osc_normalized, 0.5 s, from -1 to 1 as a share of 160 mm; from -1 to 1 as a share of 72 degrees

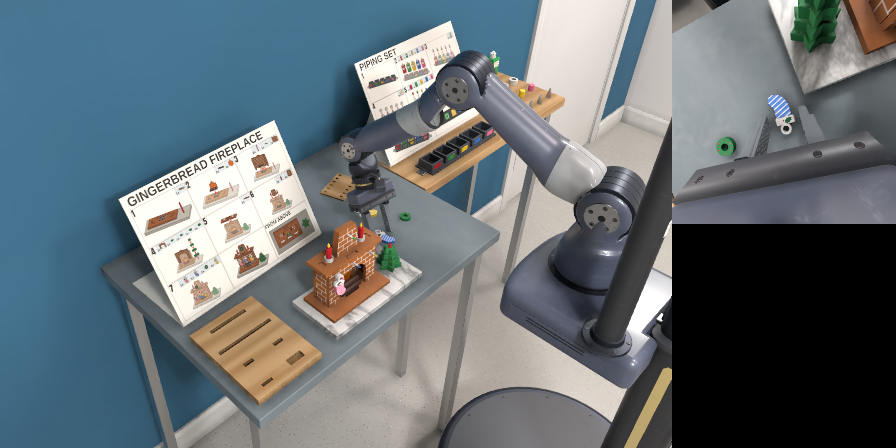R 521 133 17, -42 4 -91, 10 99 -1, 43. Base. Camera -286 1085 1060, 55 -54 -63, -70 -71 0

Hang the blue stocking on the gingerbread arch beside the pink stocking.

[-0.004, -0.003, -0.003, 0.004, -0.004, 0.000, 0.61, 0.000, 0.000, 0.000]
